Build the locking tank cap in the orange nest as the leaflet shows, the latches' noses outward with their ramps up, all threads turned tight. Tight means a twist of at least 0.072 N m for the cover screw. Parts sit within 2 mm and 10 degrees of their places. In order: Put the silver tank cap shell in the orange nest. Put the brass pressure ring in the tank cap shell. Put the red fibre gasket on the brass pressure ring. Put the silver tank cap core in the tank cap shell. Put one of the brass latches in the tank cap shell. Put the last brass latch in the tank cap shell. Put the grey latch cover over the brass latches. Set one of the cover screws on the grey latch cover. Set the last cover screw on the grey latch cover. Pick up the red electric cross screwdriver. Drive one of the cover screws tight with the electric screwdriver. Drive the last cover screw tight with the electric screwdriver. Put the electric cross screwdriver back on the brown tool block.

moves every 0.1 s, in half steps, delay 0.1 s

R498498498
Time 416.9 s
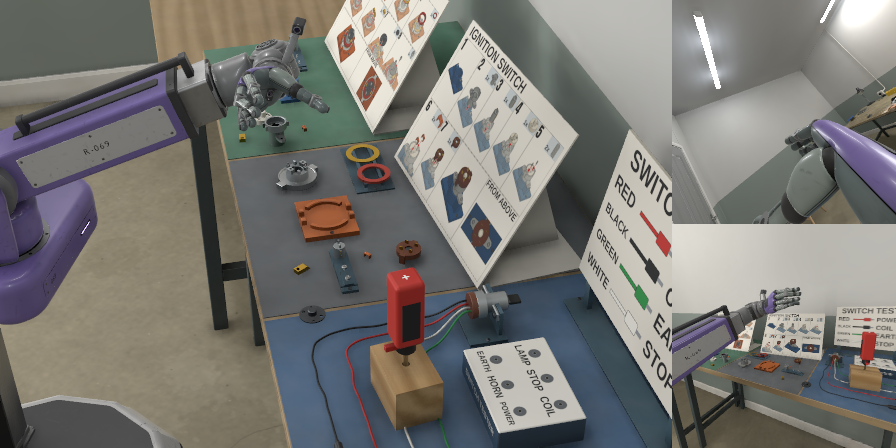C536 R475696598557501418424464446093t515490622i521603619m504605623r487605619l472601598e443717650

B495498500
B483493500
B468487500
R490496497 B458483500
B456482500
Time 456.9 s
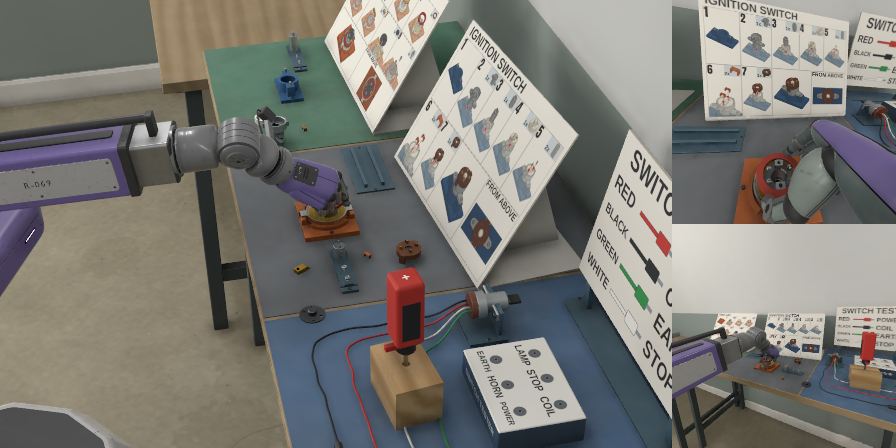C536 R485776653511587548597501476032t515510622i515582623m507533572r492529567l483531559e427737632

R498514498
hold
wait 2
Rt500505499i500492500
Rt500502500i500497500r500500499l501500500
Rt500499500i500501500r500501500l499500500
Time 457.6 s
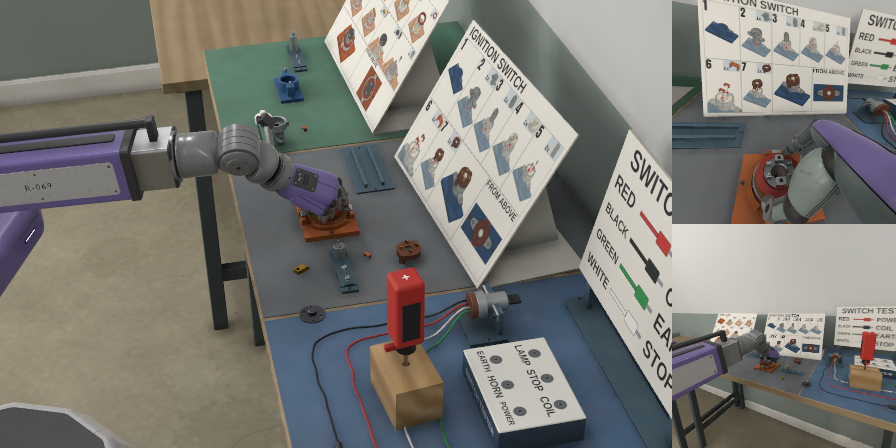C536 R485778653511587548597501476032t515510622i515583623m507533572r492529567l483531559e427738632

Rr499500500l500500501
Rt500499500i500501500r500499500l500500501
Rt500499500r500499500l501500500
Rt500497500i500502500
Rt500494500i500507499m500501504r500501502l500500502
Rm500502508r500500504
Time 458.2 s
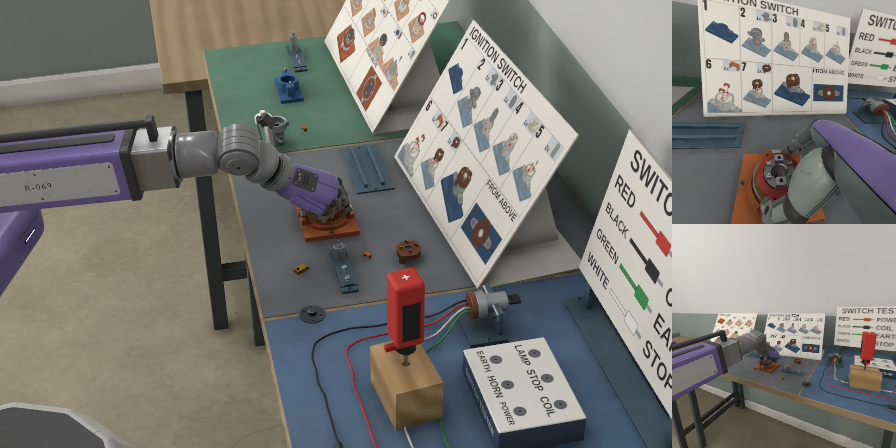C536 R485778653511587548597501476037t515507622i515586623m507533572r492529567l483531559e427738632

Rt500498500m500502511r500500505l500499506
Ri500501500m500502509r500500505l500500505
Rm500502506r499502506l499501507
Rm500501504r499501503l500501503
Rr499502503l500502505
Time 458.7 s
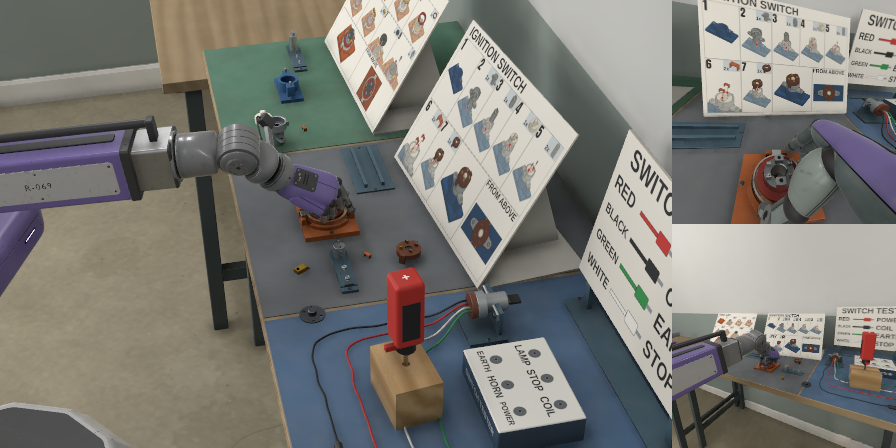C536 R485778653511587548597501476045t515504622i515591622m507536585r492530575l482531566e427738632

Rr500501502l500501502
Rl500501502
Rl500500502
hold
R498494500
R498482500
R498470496t500503500i500497501
R501458492t500506500i500493501
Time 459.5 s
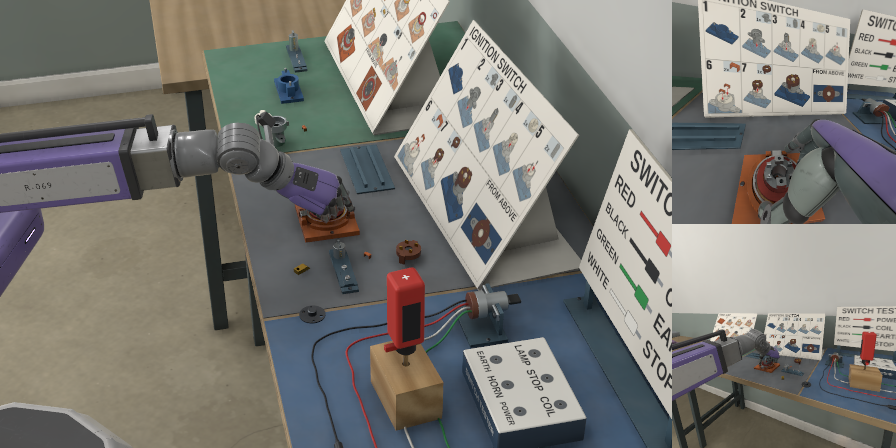C536 R485776653511587548597501476044t515504622i515591622m507536587r491531578l482532570e427736632

R503458472500502500500t500509500i500490501
R509462445t500509500i500489501
R514476417498504500500t500507500i500489500
R518490399498504500500t500505500i500491500
R516502401498506500500t500504500
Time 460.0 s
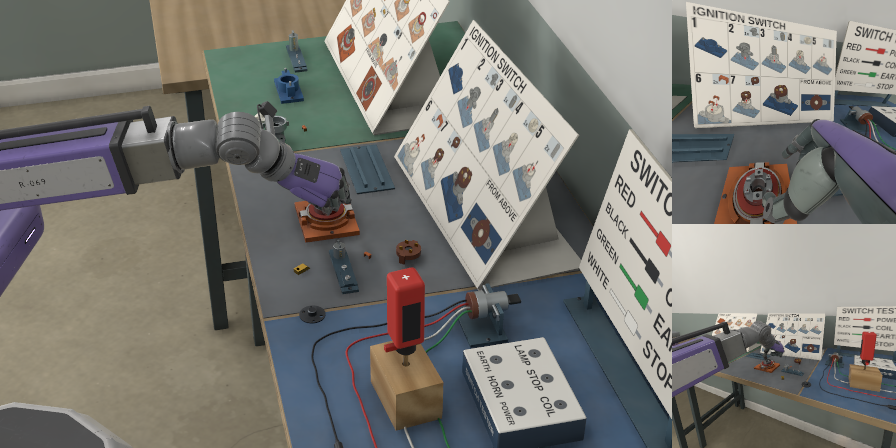C536 R487768643512587548597501474028t515514622i515578623m507536587r491531578l482532570e429730625

R515512413498506500500t500506500
R510518435t500497500i500497500
R505522458t501502499i501492499m500500499r500500498l500500499
R501516478498502498500t500500499i500500499m500501500r500500499l500500501
R499508492t500505500i500502500
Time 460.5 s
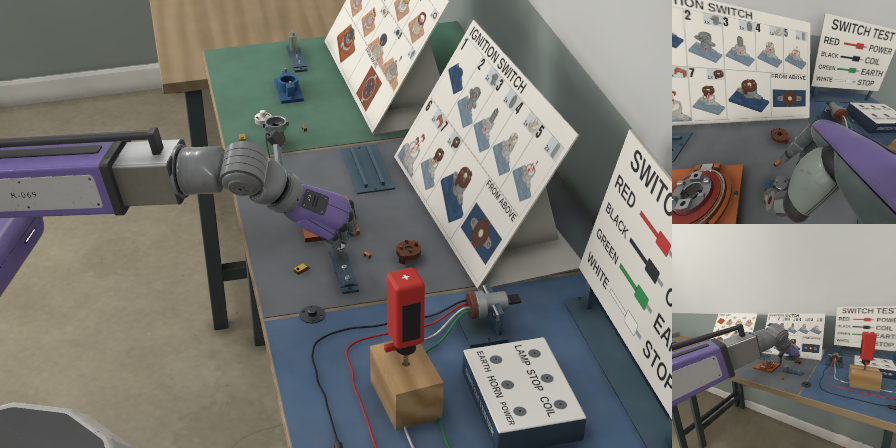C536 R491772624513588546596501471019t515518622i516568623m507536586r491531578l482532569e432733610

Rt500505499i500499500l500500501
Rt501513497i501487498m500498496r500499496l501500497
Rt502520494i503479495l502499496
R500500500t500500501i500503501m500500501r500500501l500501501
R500510500500500502500t499492503i498514502
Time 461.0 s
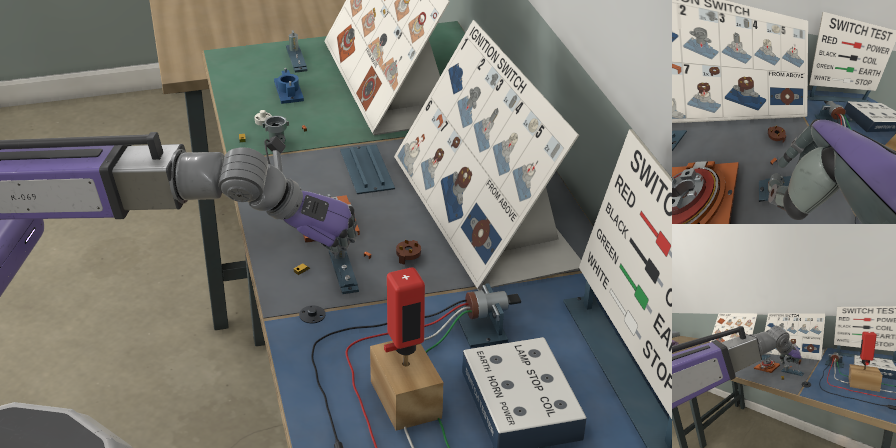C536 R491773624514588545596500471000t516534618i517555620m507535583r492530575l483531567e432734611

R500522500i498516503l500501502
R498528500l500500502
R498524500
R498514500
hold
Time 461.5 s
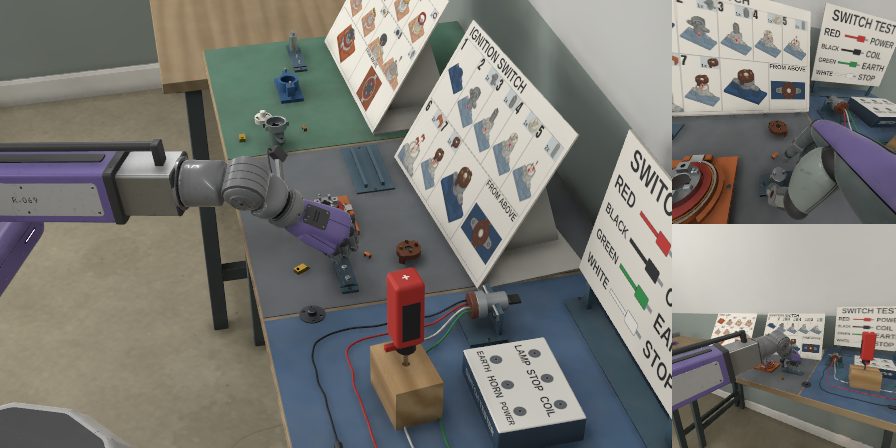C536 R491778624514588545596500471016t515523622i515572623m507536587r491531579l482532570e432738611

hold
Rt500503500i500494500
Rt500506500i500491499
Rt500506500
Rt500505500i501495499
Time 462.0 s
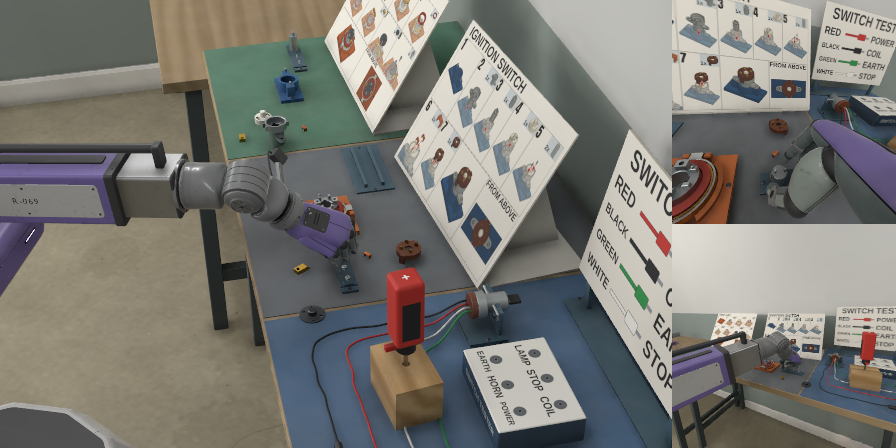C536 R491779624514588545596500471011t515525622i515567623m507536587r491531579l482532571e432738611

Rt500505500
Rt500505500i500499500
Rt500502499i499504500r500500499
Rt500505498i500498500m500499498r500500497l501500498
Rt501505498i501495499m500498496r500499496l502499496
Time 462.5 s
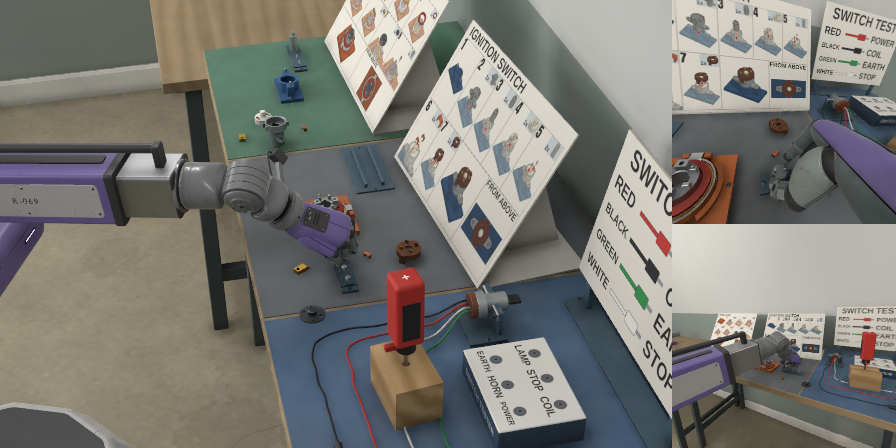C536 R491779624514588545596500471004t515531622i515564622m507536587r491531579l482532571e432738611

Rt501506498i501495499m500498496r500499496
Rt501506498i501495499m500498496r500499496l502499496
Rm500498496r500499496l501499496
Rm500498496r500499496l501499496
Rm500499496r500499496l501500497
